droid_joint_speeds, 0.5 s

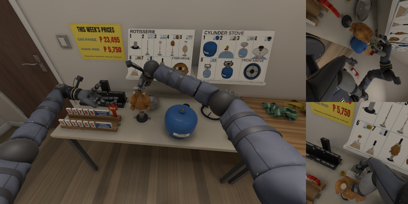R joints 81 18 -74 68 51 -66 73, 725 -36 269, 8 35 -93, 97 -25 -1, 37, tips 15 22 124, 24 72 125, 6 75 124, -10 41 64, -22 39 58. L joints 65 24 -42 40 129 -101 79, 610 122 339, -37 -82 45, -4 50 87, 95, tips 15 8 124, 24 -102 125, 6 -102 125, -10 -40 66, -21 -39 60. Torso joints 710. Base. Head -10 41. Camera 132 -14 670, 74 -13 -65, -17 -98 0

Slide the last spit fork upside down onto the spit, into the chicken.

[0.04, 0.02, 0.03, 0.04, 0.03, -0.06, -0.01, 0.52, 0.000, -0.008, 0.001, 0.000, 0.009, 0.000, 0.001, 0.000, 0.000, 0.000, -0.002, 0.003, 0.000, 0.000, 0.000, -0.01, 0.02, 0.00, 0.04, 0.01, 0.01, 0.01, 0.01, 0.000, 0.000, 0.000, 0.000, 0.000, 0.000, 0.000, 0.000, 0.000, 0.000, 0.000, 0.000, 0.000, 0.000, 0.000, 0.000, 0.000, 0.000, 0.000, 0.00, 0.00]
